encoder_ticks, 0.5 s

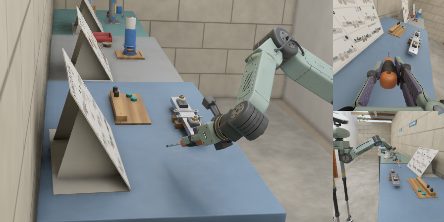R joints 1 123 -118 82 -92 116 122, 774 138 118, 29 -81 -51, -89 -43 17, 30. Torso joints 582. Base. Camera 1107 1437 681, -18 -92 -35, -98 17 7
2057,3449,710,2977,998,3366,3435,30,582,0,0,2048

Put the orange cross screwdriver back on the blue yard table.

1909,3409,557,2862,1037,3357,3445,0,581,0,0,2048
